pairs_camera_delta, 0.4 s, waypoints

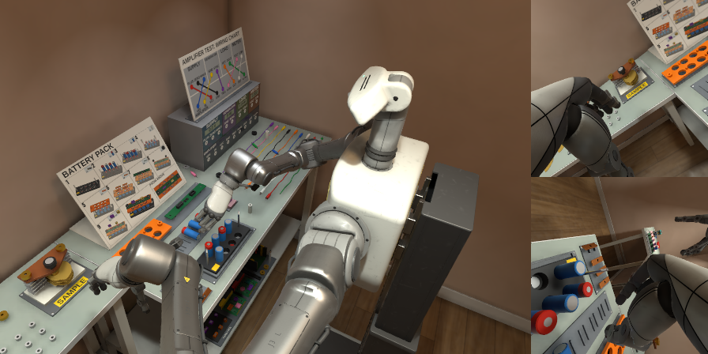R -197 150 1227, -59 60 53, -14 57 -81, 19, tips 15 26 134, 17 76 136, 7 47 79, -11 44 71. L -316 265 874, -6 78 62, 89 33 -33, 104, tips 9 10 133, 25 -112 135, 7 -113 135, -11 -113 131. Base. Camera 1013, 5 -78 -62

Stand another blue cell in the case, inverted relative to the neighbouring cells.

R: position x=-60 y=-34 z=+38 rotation rx=-5.5 ry=+21.6 rz=-13.7 grip=+1 thumb thumb_x=+0 thumb_y=+1 thumb_z=+0 index index_x=+1 index_y=-1 index_z=+0 middle middle_x=+0 middle_y=+0 middle_z=+0 ring ring_x=+0 ring_y=+0 ring_z=+0 | L: position x=+0 y=+0 z=+0 | base forward=+0 left=+0 turn_left=+0.0
